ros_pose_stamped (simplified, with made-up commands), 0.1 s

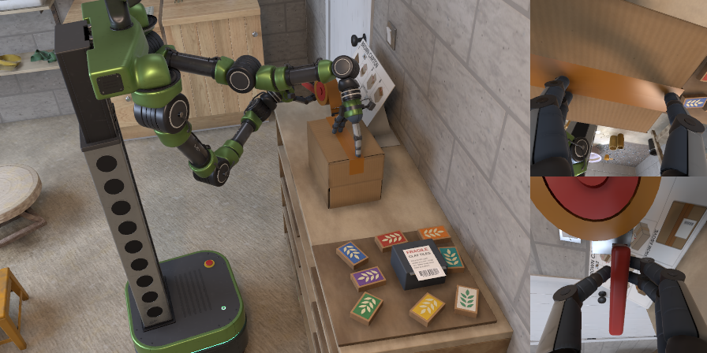R 686 128 192, 99 -11 -12, -15 -28 -95, 16, tips 0 -17 145, 12 18 147, -12 15 146. L 642 -261 207, -11 1 -99, 3 -100 -1, 126, tips 0 75 145, 12 -75 146, -12 -74 147. Base. Camera 25 -1567 1193, 19 77 -61, 95 -30 -8
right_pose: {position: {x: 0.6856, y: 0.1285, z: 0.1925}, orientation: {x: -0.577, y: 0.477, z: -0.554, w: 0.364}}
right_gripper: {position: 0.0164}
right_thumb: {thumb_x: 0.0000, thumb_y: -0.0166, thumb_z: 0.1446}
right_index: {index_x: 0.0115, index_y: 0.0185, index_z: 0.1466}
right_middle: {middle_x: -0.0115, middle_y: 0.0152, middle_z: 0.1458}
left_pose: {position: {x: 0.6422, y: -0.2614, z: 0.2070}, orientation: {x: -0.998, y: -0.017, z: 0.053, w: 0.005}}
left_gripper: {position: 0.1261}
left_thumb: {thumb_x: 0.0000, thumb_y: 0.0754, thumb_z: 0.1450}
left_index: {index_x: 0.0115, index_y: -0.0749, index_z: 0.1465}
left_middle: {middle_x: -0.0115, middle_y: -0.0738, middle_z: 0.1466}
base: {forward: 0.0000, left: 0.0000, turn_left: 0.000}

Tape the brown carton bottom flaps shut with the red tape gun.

right_pose: {position: {x: 0.6875, y: 0.1195, z: 0.1914}, orientation: {x: -0.589, y: 0.470, z: -0.551, w: 0.359}}
right_gripper: {position: 0.0013}
right_thumb: {thumb_x: 0.0000, thumb_y: 0.0018, thumb_z: 0.1371}
right_index: {index_x: 0.0115, index_y: -0.0021, index_z: 0.1378}
right_middle: {middle_x: -0.0115, middle_y: -0.0005, middle_z: 0.1397}
left_pose: {position: {x: 0.6412, y: -0.2609, z: 0.2010}, orientation: {x: -0.998, y: -0.017, z: 0.055, w: 0.008}}
left_thumb: {thumb_x: 0.0000, thumb_y: 0.0752, thumb_z: 0.1457}
left_index: {index_x: 0.0115, index_y: -0.0708, index_z: 0.1475}
left_middle: {middle_x: -0.0115, middle_y: -0.0739, middle_z: 0.1466}
